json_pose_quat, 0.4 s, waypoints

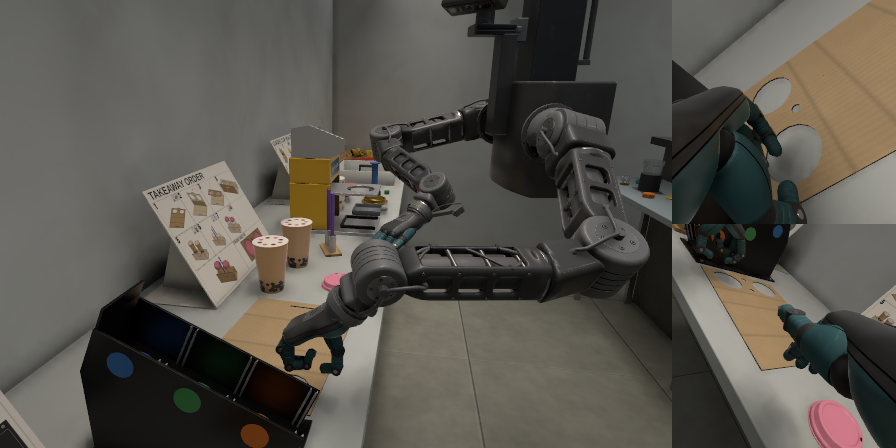R 381 200 837, 18 21 -96, 84 48 26, 0, tips 55 102 78, 21 102 125, 4 102 125, -13 103 122. L 554 553 801, 0 -1 -100, -97 23 0, 15, tips 17 -25 106, 17 -68 107, 6 -43 74, -10 -40 66. Camera 515 1173 1246, 0 -96 -30, -100 0 0
{"right": {"position": [0.381, 0.200, 0.837], "rotation": [0.024, 0.492, 0.859, 0.137], "gripper": 0.000, "thumb": [0.055, 0.102, 0.078], "index": [0.021, 0.102, 0.125], "middle": [0.004, 0.102, 0.125], "ring": [-0.013, 0.103, 0.122]}, "left": {"position": [0.554, 0.553, 0.801], "rotation": [0.003, 0.618, -0.786, 0.003], "gripper": 0.015, "thumb": [0.017, -0.025, 0.106], "index": [0.017, -0.068, 0.107], "middle": [0.006, -0.043, 0.074], "ring": [-0.010, -0.040, 0.066]}}

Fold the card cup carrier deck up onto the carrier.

{"right": {"position": [0.381, 0.199, 0.838], "middle": [0.004, 0.103, 0.125], "ring": [-0.013, 0.104, 0.122]}, "left": {"position": [0.555, 0.552, 0.745], "gripper": 0.016, "thumb": [0.018, -0.025, 0.107], "middle": [0.006, -0.044, 0.075]}}
